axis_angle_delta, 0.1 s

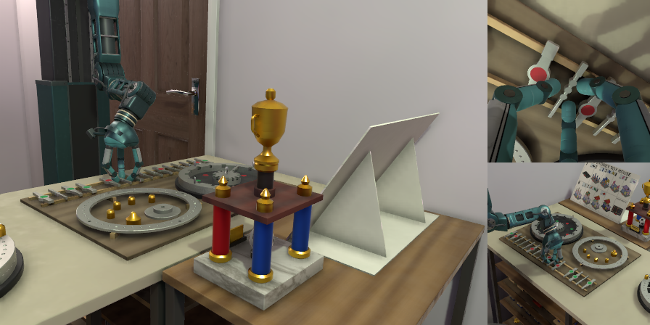R 356 -151 28, 0 0 -100, 4 100 0, 24, tips 0 -20 153, 17 10 153, -18 10 153. Base. Camera 1260 -828 353, -56 79 -24, 81 59 5

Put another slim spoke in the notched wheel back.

position: 0.0 0.0 0.0; gripper: 1.9; thumb: 0.0 0.3 0.0; index: -0.3 -0.2 0.0; middle: 0.3 -0.2 0.0
base: 0.0 0.0 0.0
